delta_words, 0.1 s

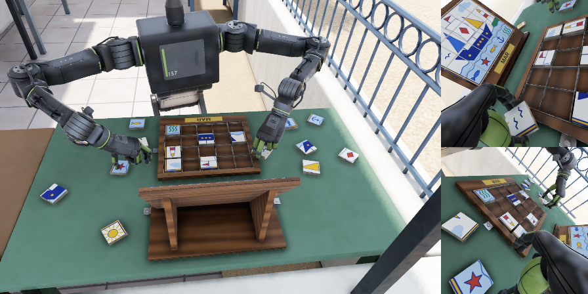R -266 742 682, 1 100 1, 94 -1 35, 79, tips 15 0 124, 24 94 125, 6 94 125, -10 41 66, -21 40 59. L 167 744 758, -1 100 0, 56 0 83, 51, tips 15 -12 124, 23 -78 125, 6 -78 125, -10 -43 56, -22 -42 51. Base. Camera 793, 2 70 72, 100 -3 0

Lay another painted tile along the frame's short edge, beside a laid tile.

R left 9 down 1 near 52 cw 17 close 1t500500500i500500500m500500500r500500500l500500499 L left 16 away 8 cw 11 close 15t501483498i499508499m500509498r499500500l500500500 B500500500
